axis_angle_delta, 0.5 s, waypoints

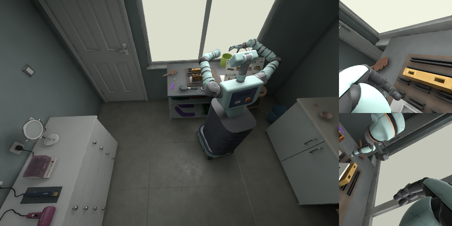R 590 -259 1064, 38 12 -92, 49 82 30, 72, tips 13 -3 105, 17 81 105, 4 82 105. L 620 31 930, -3 1 -100, -62 -78 2, 13, tips 13 -21 104, 13 -57 105, 6 -37 62. Base. Camera -639 757 1996, 56 -11 -82, -25 -97 -4

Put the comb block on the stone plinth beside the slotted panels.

right position: 0.0 0.0 0.0; gripper: 7.2; thumb: 0.0 0.0 0.0; index: 0.0 0.0 0.0; middle: 0.0 0.0 0.0
left position: 5.1 2.2 1.2; rotation: -0.14 0.08 -0.99 14.3; gripper: 1.3; thumb: 0.0 0.0 0.0; index: 0.0 0.0 0.0; middle: 0.0 0.0 -0.1
base: 0.0 0.0 0.0
